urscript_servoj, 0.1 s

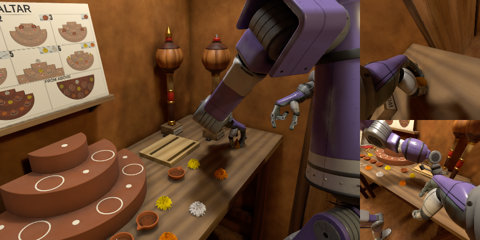R joints 37 64 -52 129 70 -44 11, 286 -94 166, -30 29 -91, 69 72 0, 28, tips 15 17 124, 15 77 126, 6 43 75, -10 40 66. L joints 51 13 -51 64 64 -56 -56, 467 -17 16, 0 0 -100, -17 99 0, 22, tips 15 -28 124, 24 -66 125, 6 -65 125, -10 -40 59. Torso joints 494. Base. Camera -428 598 562, 87 -34 -37, -37 -93 -2
servoj([0.6411, 1.1146, -0.9100, 2.2545, 1.2209, -0.7634, 0.1913]) # right
rq_move(181) # right
set_thumb([0.015, 0.017, 0.124]) # right
set_index([0.015, 0.077, 0.126]) # right
set_middle([0.006, 0.043, 0.075]) # right
set_ring([-0.010, 0.040, 0.066]) # right
servoj([0.8975, 0.2259, -0.8844, 1.1205, 1.1223, -0.9838, -0.9742]) # left
rq_move(195) # left
set_thumb([0.015, -0.028, 0.124]) # left
set_index([0.024, -0.066, 0.125]) # left
set_middle([0.006, -0.065, 0.125]) # left
set_ring([-0.010, -0.040, 0.059]) # left
set_torso([0.494])
set_base([0.000, 0.000, 0.0000])

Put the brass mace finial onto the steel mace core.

rq_move(182) # right
set_ring([-0.010, 0.040, 0.067]) # right
servoj([0.9009, 0.2430, -0.8833, 1.1717, 1.1126, -1.0077, -0.9353]) # left
rq_move(235) # left
set_thumb([0.016, -0.039, 0.121]) # left
set_index([0.023, -0.058, 0.123]) # left
set_middle([0.006, -0.059, 0.123]) # left
set_ring([-0.010, -0.041, 0.057]) # left
set_base([0.000, 0.000, -0.0002])
